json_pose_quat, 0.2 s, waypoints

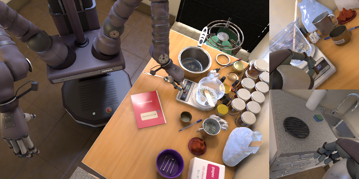R 578 -194 1097, 0 0 -100, 100 0 0, 114, tips 15 -24 137, 21 109 141, 4 109 141, -13 110 136, -28 111 118. L 379 457 792, 10 9 -99, -71 -69 -14, 0, tips 35 -89 106, 29 -118 140, 6 -31 67, -8 -29 61, -22 -31 56. Camera 851 97 1833, -43 12 -89, 25 97 1
{"right": {"position": [0.578, -0.194, 1.097], "rotation": [0.001, -0.707, -0.707, 0.001], "gripper": 0.114, "thumb": [0.015, -0.024, 0.137], "index": [0.021, 0.109, 0.141], "middle": [0.004, 0.109, 0.141], "ring": [-0.013, 0.110, 0.136], "little": [-0.028, 0.111, 0.118]}, "left": {"position": [0.379, 0.457, 0.792], "rotation": [0.063, -0.919, 0.388, -0.027], "gripper": 0.000, "thumb": [0.035, -0.089, 0.106], "index": [0.029, -0.118, 0.140], "middle": [0.006, -0.031, 0.067], "ring": [-0.008, -0.029, 0.061], "little": [-0.022, -0.031, 0.056]}}

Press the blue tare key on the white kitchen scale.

{"left": {"position": [0.379, 0.457, 0.765], "little": [-0.021, -0.030, 0.057]}}
